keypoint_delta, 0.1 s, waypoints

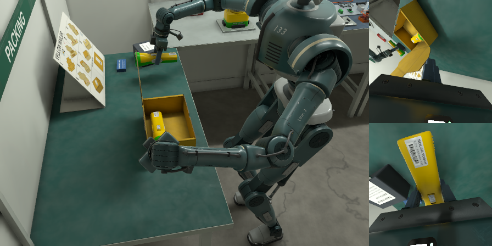R -137 838 1362, -23 97 -6, 24 -1 -97, 45. L -95 738 691, -22 67 71, -67 43 -61, 0. Base. Camera 1737, 0 67 74, 100 1 0

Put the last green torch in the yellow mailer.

R502498493500500488500500508 L500500500499500499499500499 B500500500
